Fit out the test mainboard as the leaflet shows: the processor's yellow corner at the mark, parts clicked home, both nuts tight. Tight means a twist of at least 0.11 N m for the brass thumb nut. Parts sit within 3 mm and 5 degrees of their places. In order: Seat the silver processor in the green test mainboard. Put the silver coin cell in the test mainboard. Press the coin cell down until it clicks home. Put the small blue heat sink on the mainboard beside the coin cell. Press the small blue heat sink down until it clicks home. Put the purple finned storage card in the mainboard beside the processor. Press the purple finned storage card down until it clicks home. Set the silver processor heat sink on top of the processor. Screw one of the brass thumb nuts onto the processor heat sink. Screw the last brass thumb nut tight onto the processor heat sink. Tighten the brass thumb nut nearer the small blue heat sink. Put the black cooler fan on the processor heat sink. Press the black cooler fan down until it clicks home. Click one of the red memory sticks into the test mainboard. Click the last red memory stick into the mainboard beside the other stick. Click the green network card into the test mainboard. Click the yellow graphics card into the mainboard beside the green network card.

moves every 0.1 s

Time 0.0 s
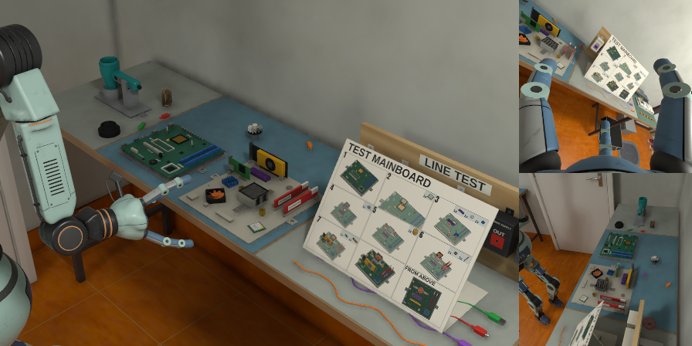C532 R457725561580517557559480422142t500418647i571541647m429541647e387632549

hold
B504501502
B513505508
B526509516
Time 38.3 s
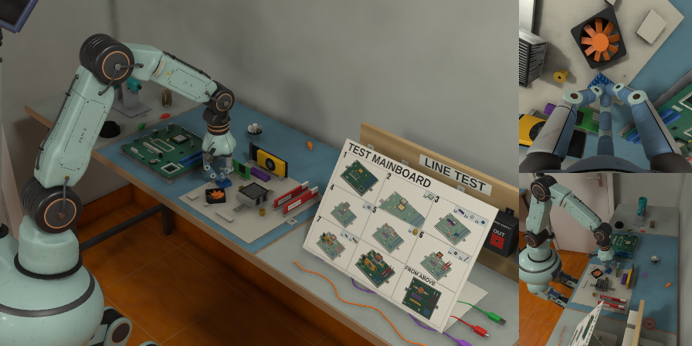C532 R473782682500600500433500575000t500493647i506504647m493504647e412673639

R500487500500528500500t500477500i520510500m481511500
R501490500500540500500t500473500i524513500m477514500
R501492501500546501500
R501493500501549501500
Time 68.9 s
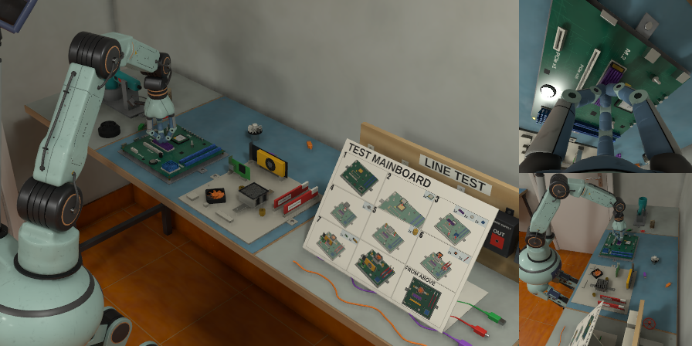C532 R425782734500600501572499569000t500494646i506504646m494504646e401679660

R500513500t500510495
R500508501
R500502500
R500494500
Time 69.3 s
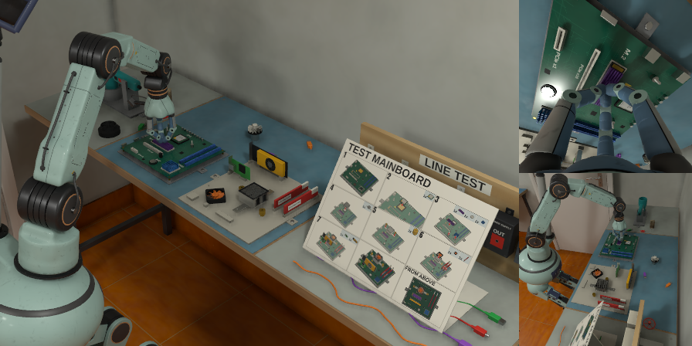C532 R425782734500600500572500569000t500494646i506504646m494504646e401679659

R500491500
hold
hold
hold
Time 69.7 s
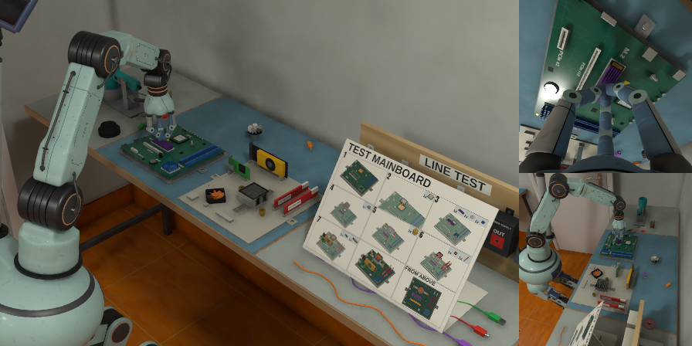C532 R425779734500600500572500569000t500494646i506504647m494504646e401678659

R506494493501504499500t500505497i492495494m508495494
R513488485503509498500t500486501i509505500m491505500
R521487477509513496500t500466501i529517501m471517501
R525490471514516494500t500463501i535521501m465521501
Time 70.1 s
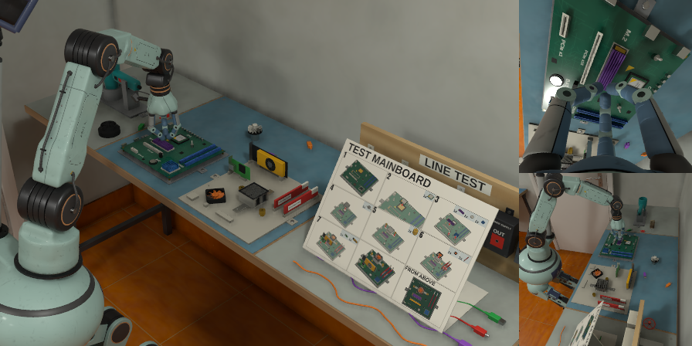C532 R431776729503600506579494560018t500481647i514508646m486508646e400674651

R527491469518518493500t500470499m471517500
R526493470519517492500
R527494469518517492500i506503499
R529494467517519493500
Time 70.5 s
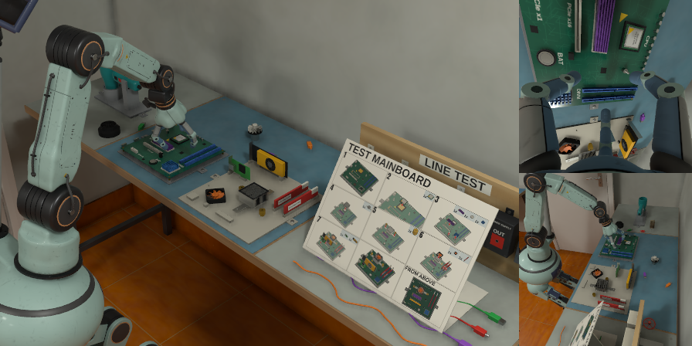C532 R443772716519593530590471533080t500451646i541524647m458524647e395665633

R533494464513521496500
R536494462508522499500
R538495461504523502500
R539495460503524504500
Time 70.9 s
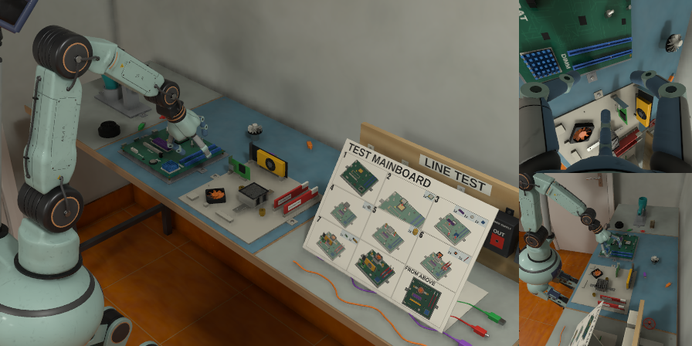C532 R458769700532588535594467498082t500451646i542524647m458525646e391662625

R539495460503524505500
R539496461501523506500
R537497464497522509500
R535497468494521514500
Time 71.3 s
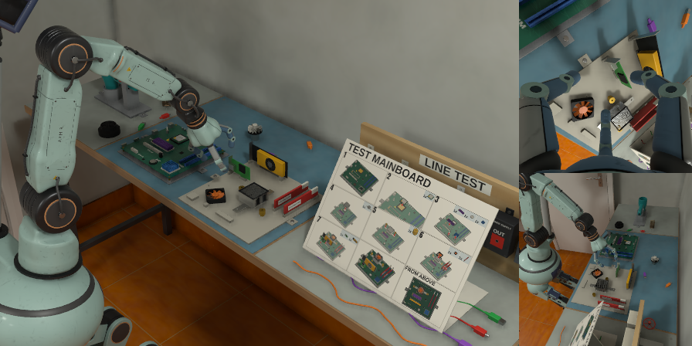C532 R475768683533591525591477465082t500451646i542524647m457525646e393663625

R533498470491519517500
R531499472490518518500
R530500473491518518500
R529502474492517516500
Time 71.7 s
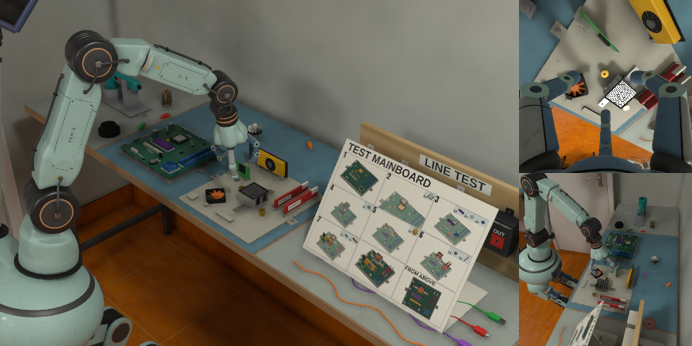C532 R488767670512599507582494442082t500451646i542524647m457525646e408668631

R526504476494515512500
R521506479497513507500
R513507486498509503500
R506508494
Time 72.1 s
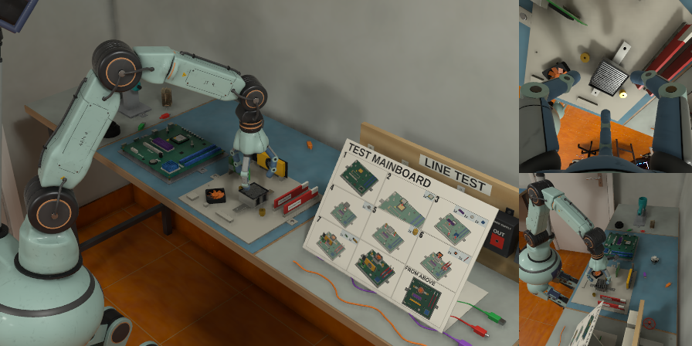C532 R496769661500600501570500429082t500451646i542524647m457525646e419674633

R502507499500501500500
hold
R500501500
hold
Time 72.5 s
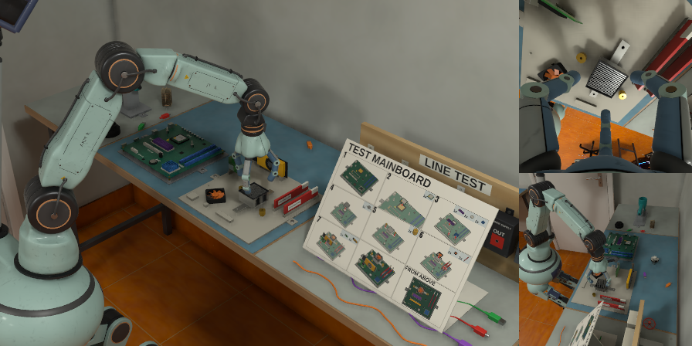C532 R497772660500600500569500428082t500451646i542524647m457525646e420675633

hold
hold
R500508500
R501516500
R501519500
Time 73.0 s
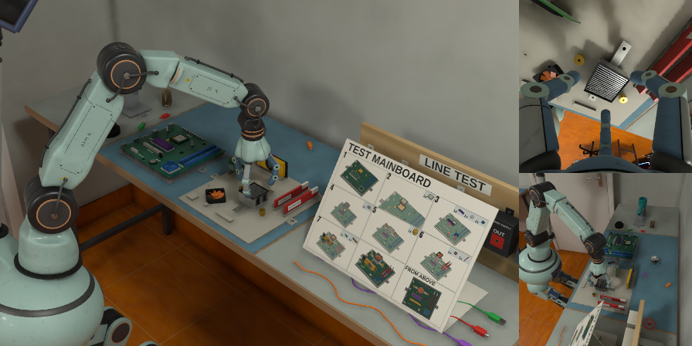C532 R497776660500600500569500428082t500451646i542524647m457525646e422676633

R500518500
R500513500
R500508500
R500504500
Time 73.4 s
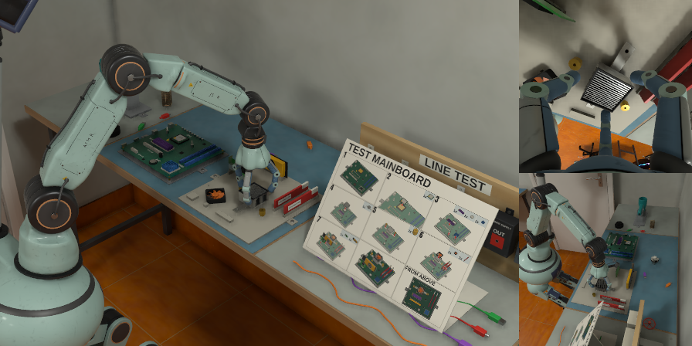C532 R497781660500600500569500428082t500451646i542524647m457525646e423677634

hold
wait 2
Rt500505500i496497500m504497500
hold
Rt500505500i496497500m504497500
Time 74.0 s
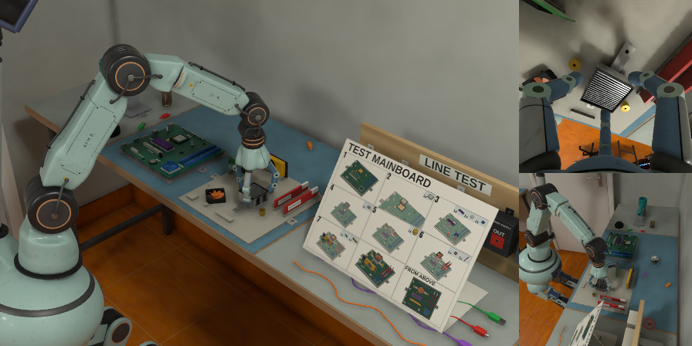C532 R497781660500600500569500428074t500455646i539522647m460523646e424677634

Rt500505500i496498500m504498500
Rt500505500i495498500m504498500
Rt500505500i495498500m504498500
Rt500505500i495498500m504498500
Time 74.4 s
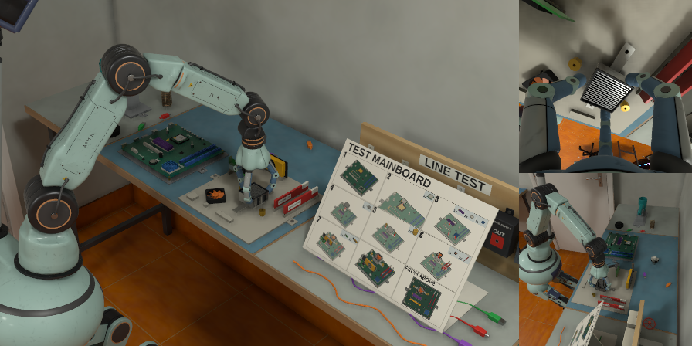C532 R497781660500600500569500428065t500460646i535520647m464521647e424677634

Rt500505500i501500500m500501500
Rt500505500i501500500m500501500
Rt500505500
Rt500502500
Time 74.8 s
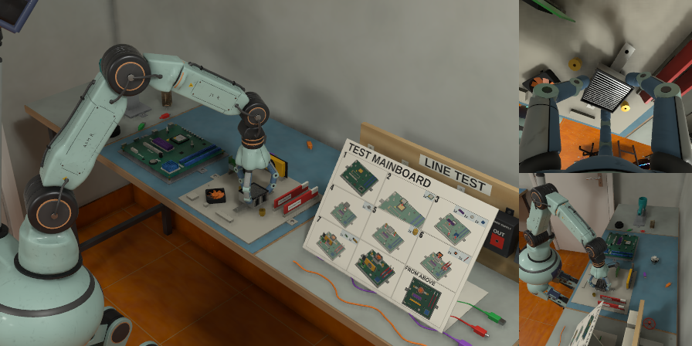C532 R497781660500600500569500428063t500466647i536520647m463522647e424677634

Rt500503499i493497499m506496499
Rt500506498i488494497m511493498
Rt500510497i484491496m515491496
Ri486492496
Rm514494496
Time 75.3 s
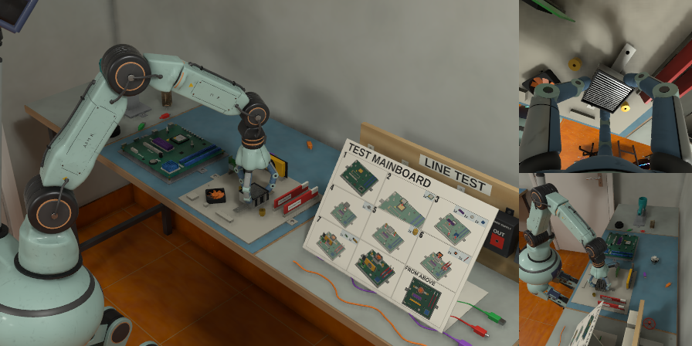C532 R497781660500600500569500428058t500468646i534518646m465519646e424678634

Ri486494496
hold
hold
R499487502
R496475505500498499500
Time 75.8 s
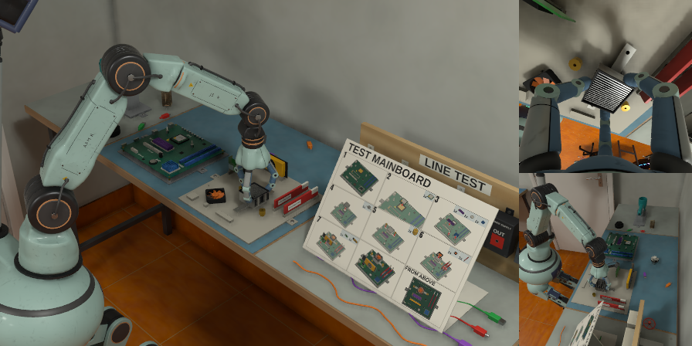C532 R497780660500600500569500428057t500468646i534518646m465519646e423677634

R488468514501492496500
R480467523503486492500
R476473528506483487500
R475482529508483484500
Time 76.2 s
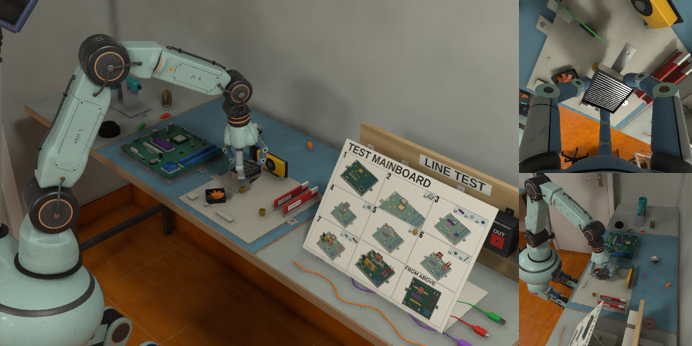C532 R490767669511599506580494441057t500468646i534518646m465519646e410669632

R475488529508484482500
R475491530509483481500
R474493532508482483500
R472495535506481486500
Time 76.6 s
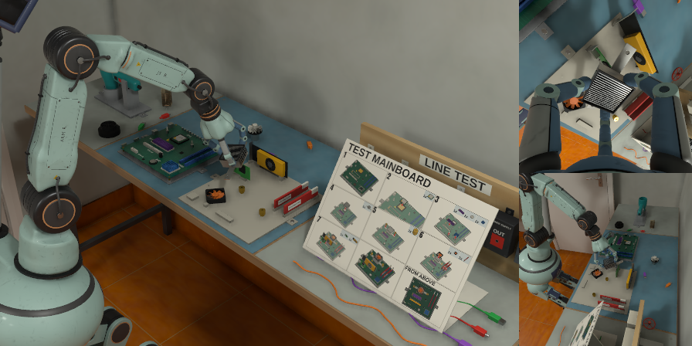C532 R480762683534591523589477461057t500468646i534518646m465519646e394663626

R470496539502479491500
R469497541498477494500
R468499543496477495500i486495497m515495497
R467501544496477496500
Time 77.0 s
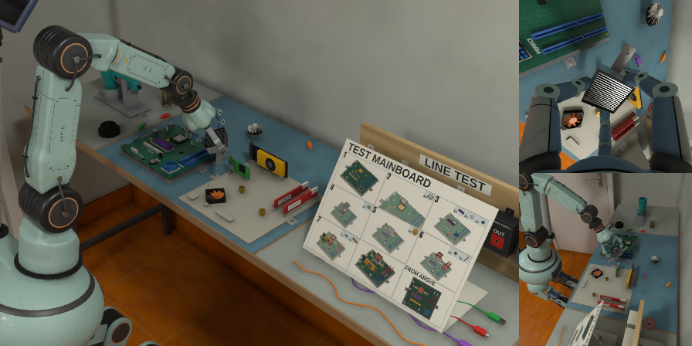C532 R469761699535588533594467487057t500468646i534518646m465519646e392662625

R468502543495477498500
R470503542492478500500
R473504539488480504500
R476504536484481507500
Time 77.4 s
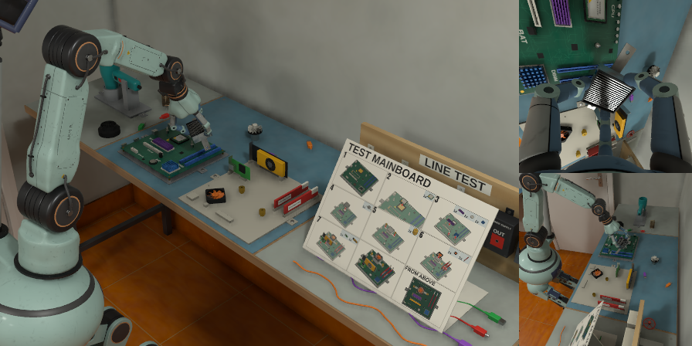C532 R453762719524592532591467526057t500469646i534518646m465520646e396665633

R479504534482482509500
R479506533482483509500
R479507532483484508500
R480508530486484507500
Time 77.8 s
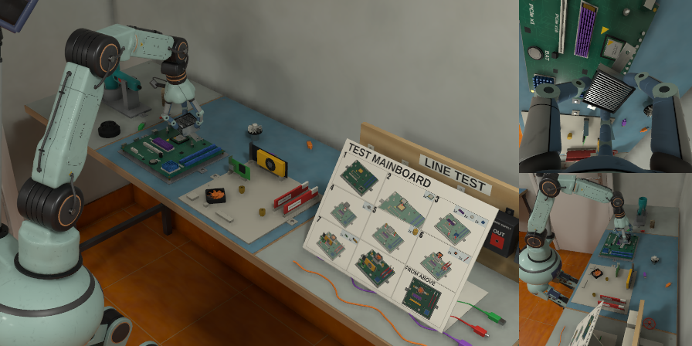C532 R443765733506599510583489555057t500469646i534518647m466520646e403675651

R482510527490486505500
R485511521494489503500t500507498i485495496
R490511513498493502500
R496510505500497501500
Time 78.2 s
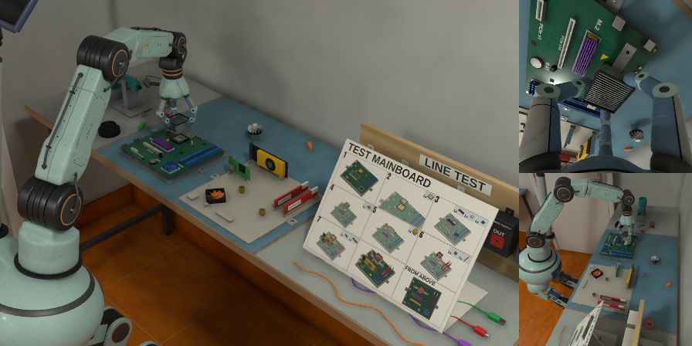C532 R437770742500600499572500569057t500469646i534518647m466520646e405683663

R499507501
R500503500
hold
hold
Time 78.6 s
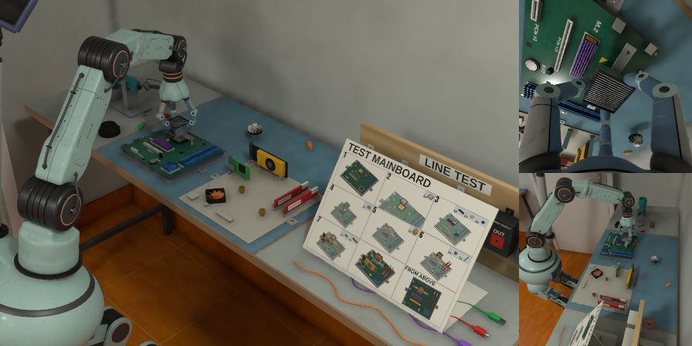C532 R436772742500600500572500569057t500469646i534518646m465520646e405684664

hold
R501500500
R502502501501501500500
R502504501
R501505500
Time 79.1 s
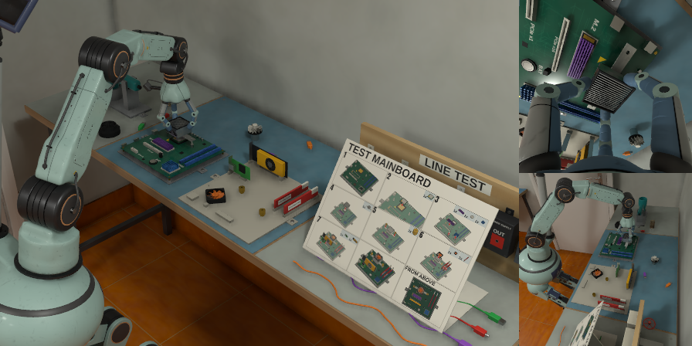C532 R437774742500600501573500569057t500469646i534518646m465520646e405684664

R501505500
R500505500
R500505500
R500505500i484496496m515495496
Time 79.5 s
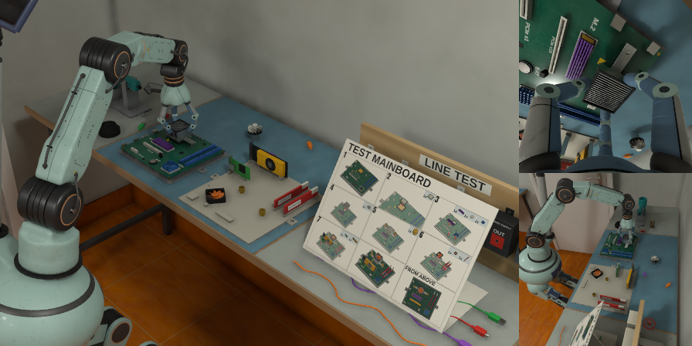C532 R437776742500600500573500569057t500469646i534518646m465520646e406685665

R500504500
R500502500
R500501500
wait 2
Rt500504498i488496497m512496497
Rt500502499i496499499m504499499
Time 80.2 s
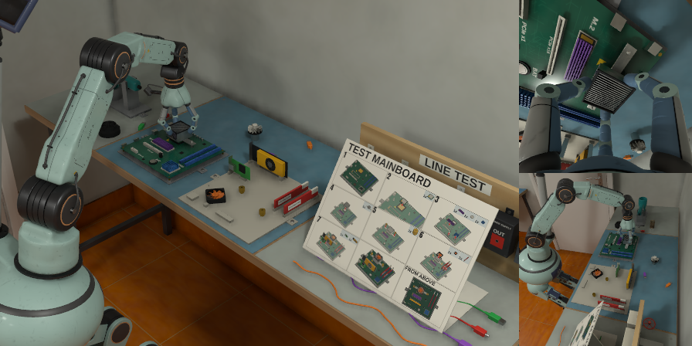C532 R437777742500600501573500569057t500469646i534519647m465520646e406685665

Rt500499500i501501500m499500500
Rt500497500i503502500m497502500
Rt500495500i504502500m496502500
Rt500487501i507504500m493504500
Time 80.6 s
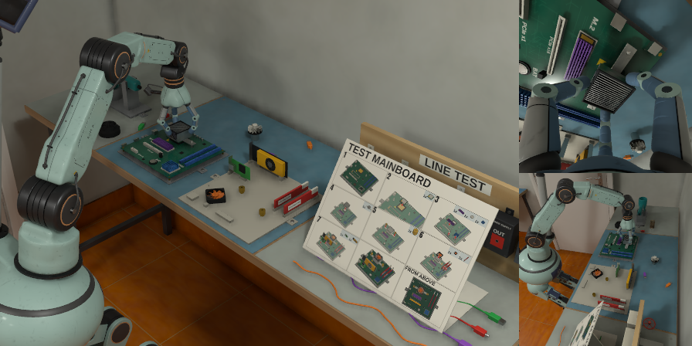C532 R437777742500600501573500569065t500465646i538521647m462522646e406685665

Rt500489501i504503500m496503500
Ri501501500m501500500
Ri498500500m502499500
hold
hold
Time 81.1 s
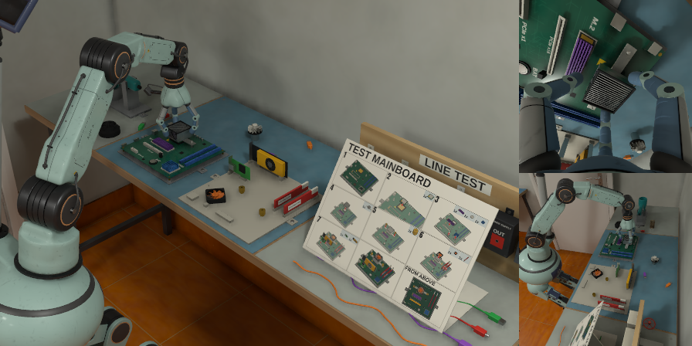C532 R437777742500600501573500569075t500455646i539523647m460523646e406685665

R500488500t500506500i495497500m505497500
R500474500t500512500i490494500m510494500
R500457499t500512500i490494500m510494500
R501446498t500512500i490494500m510494500
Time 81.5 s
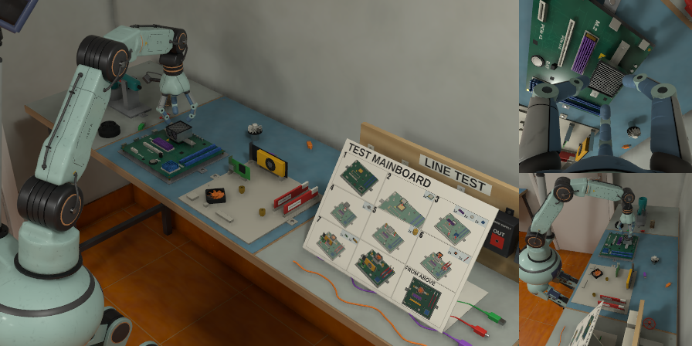C532 R437763742500600501573500569053t500467647i530518647m469518647e405683663

R504441493501500499500t500512500i489494500m510494500
R509443486503500498500t500505500i490494500m510494500
R514452478508500495500t500505500i495497500m504498500
R518463473513500492500t500503500i496498500m504498500
